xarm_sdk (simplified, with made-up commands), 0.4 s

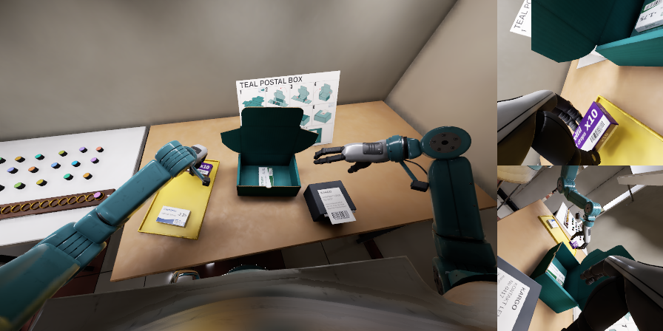R 396 -303 1001, 32 17 -93, 26 93 25, 96, tips 15 -12 123, 21 105 124, 4 106 126. L 499 147 916, 13 30 -94, -93 38 0, 44, tips 16 -16 124, 20 -75 125, 4 -76 125. Base. Head -6 54. Camera 121 -7 1416, 59 -6 -81, -10 -99 0
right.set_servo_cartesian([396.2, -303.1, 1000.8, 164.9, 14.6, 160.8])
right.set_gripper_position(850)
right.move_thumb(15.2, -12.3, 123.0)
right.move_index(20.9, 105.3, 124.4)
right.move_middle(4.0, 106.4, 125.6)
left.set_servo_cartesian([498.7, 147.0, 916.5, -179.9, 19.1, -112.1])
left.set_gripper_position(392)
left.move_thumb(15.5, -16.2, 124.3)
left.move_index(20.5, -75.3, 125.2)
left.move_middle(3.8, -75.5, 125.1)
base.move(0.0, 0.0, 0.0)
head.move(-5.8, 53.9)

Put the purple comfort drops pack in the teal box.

right.set_servo_cartesian([396.3, -303.1, 1000.5, 164.9, 14.6, 160.8])
right.move_thumb(15.2, -12.7, 123.3)
right.move_index(21.0, 105.4, 124.4)
right.move_middle(4.1, 106.5, 125.8)
left.set_servo_cartesian([469.0, 91.0, 946.3, -179.7, 19.3, -128.8])
left.set_gripper_position(261)
left.move_thumb(16.2, -32.0, 121.6)
left.move_index(20.4, -64.4, 123.4)
left.move_middle(3.9, -68.5, 123.3)
